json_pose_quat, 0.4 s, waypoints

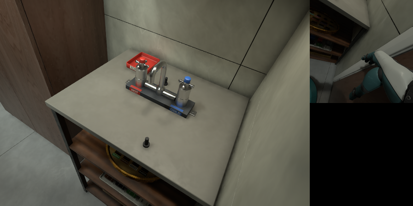R 276 -251 6, 0 0 -100, 100 0 0, 96, tips 15 -12 123, 21 106 124, 4 106 125, -13 107 122, -28 104 102. Base. Camera 332 -207 500, 50 51 -70, 78 -61 11
{"arm": {"position": [0.276, -0.251, 0.006], "rotation": [0.001, -0.707, -0.707, -0.001], "gripper": 0.096, "thumb": [0.015, -0.012, 0.123], "index": [0.021, 0.106, 0.124], "middle": [0.004, 0.106, 0.125], "ring": [-0.013, 0.107, 0.122], "little": [-0.028, 0.104, 0.102]}, "base": [0.000, 0.000, 0.000]}

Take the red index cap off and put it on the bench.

{"arm": {"position": [0.277, -0.251, -0.003], "rotation": [0.000, -0.707, -0.707, -0.001]}}
